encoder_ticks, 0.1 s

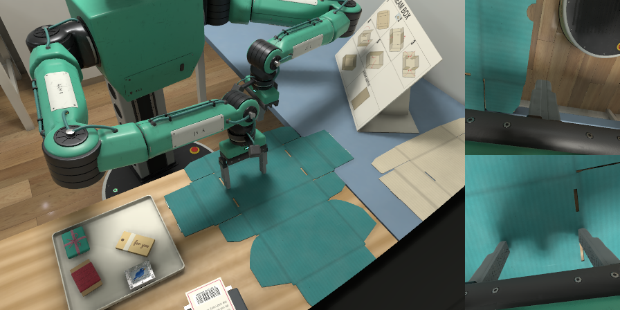R joints 92 15 -98 105 78 -84 98, 533 26 826, 21 -3 -98, -13 -99 1, 100. L joints 82 52 -83 137 87 -94 -13, 389 189 849, 0 0 -100, -99 13 0, 0. Torso joints 506. Base. Camera 1005 -369 1585, -54 40 -74, 59 81 1
3098,2219,936,3237,2938,1087,3164,100,2980,2642,1109,3607,3039,976,1900,0,506,0,0,2048

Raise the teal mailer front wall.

3086,2218,927,3236,2923,1096,3168,100,2988,2643,1094,3608,3035,986,1902,0,506,0,0,2048
